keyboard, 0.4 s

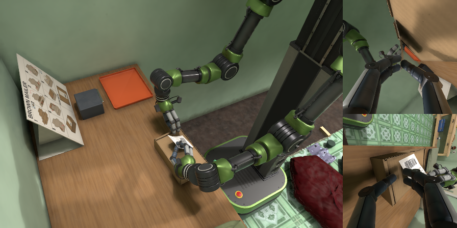R 57 928 708, 40 67 -63, 36 -75 -56, 13, tips 0 -16 146, 12 14 147, -12 14 147. L 75 894 595, -15 28 95, -70 64 -30, 0, tips 0 10 144, 12 -5 146, -12 -4 146. Base. Camera 1019, 4 76 65, 100 -5 0

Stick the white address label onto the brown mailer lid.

R> z20 L> r13 k2 j3
